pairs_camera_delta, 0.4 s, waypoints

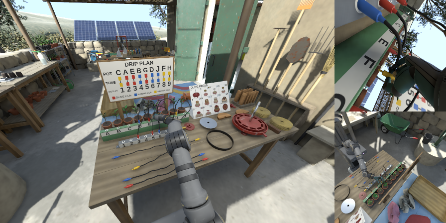R -72 24 926, -12 -34 93, -99 -4 -14, 2, tips 14 28 90, 16 48 92, 6 38 52. Base. Head -20 34. Camera 1513, 0 -82 -57

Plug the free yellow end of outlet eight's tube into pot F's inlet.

position x=+1 y=+7 z=+5 rotation rx=-1.4 ry=+0.5 rz=-0.7 grip=-2 thumb thumb_x=+1 thumb_y=+7 thumb_z=-3 index index_x=+0 index_y=-8 index_z=-4 middle middle_x=+0 middle_y=+0 middle_z=+0 | base forward=+0 left=+0 turn_left=+0.0
